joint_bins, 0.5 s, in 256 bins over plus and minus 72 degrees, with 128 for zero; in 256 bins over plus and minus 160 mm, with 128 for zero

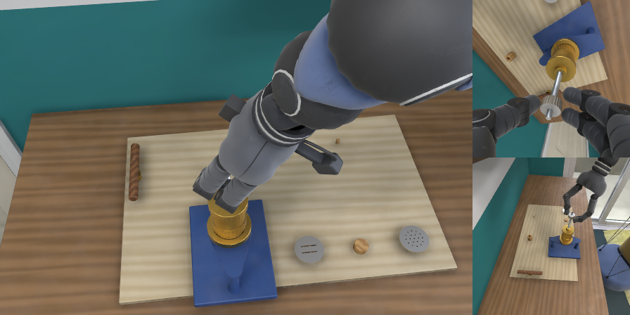R joints 134 31 -112 122 -65 5 54, 734 -54 1072, 44 11 -89, -56 81 -18, 29, tips 0 -26 177, 15 25 178, -15 25 178. Torso joints 549. Camera 424 88 1551, 53 -26 -81, -46 -89 -1

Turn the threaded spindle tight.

133 125 122 125 133 136 37 48 128 128 128 128 128 128 128 128 128 126
